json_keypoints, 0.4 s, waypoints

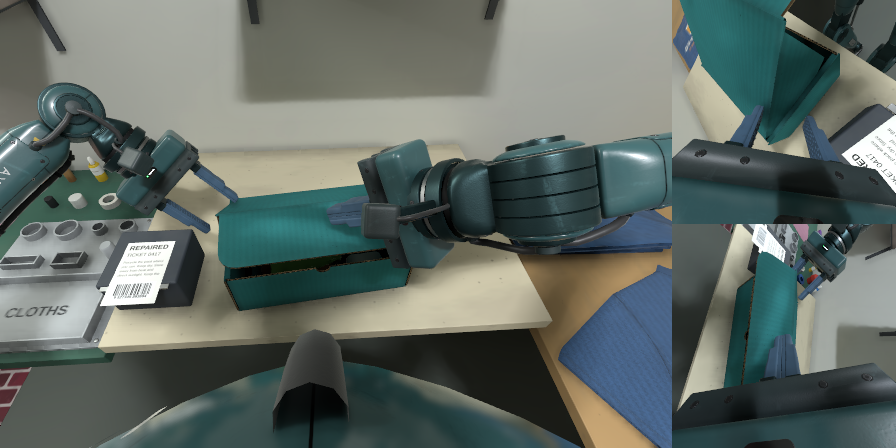R 372 -24 222, 50 63 -59, 53 32 79, 0. L 478 165 131, -4 -62 -78, -46 71 -54, 56. Base. Head -3 48. Camera 108 -4 498, 67 -4 -74, -5 -100 0
{"right": {"points": [311.9, -99.1, 293.2, 367.0, -26.9, 214.1, 377.7, -20.6, 229.8]}, "left": {"points": [483.1, 239.6, 224.5, 460.6, 192.2, 110.1, 495.6, 138.1, 151.1]}, "base": [0.0, 0.0, 0.000], "head": [-0.053, 0.838]}

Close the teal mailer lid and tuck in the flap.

{"right": {"points": [288.9, -31.1, 284.6, 347.9, 33.9, 201.9, 361.0, 41.7, 221.0]}, "left": {"points": [493.1, 239.0, 217.8, 470.4, 193.7, 102.6, 504.8, 138.8, 142.5]}}
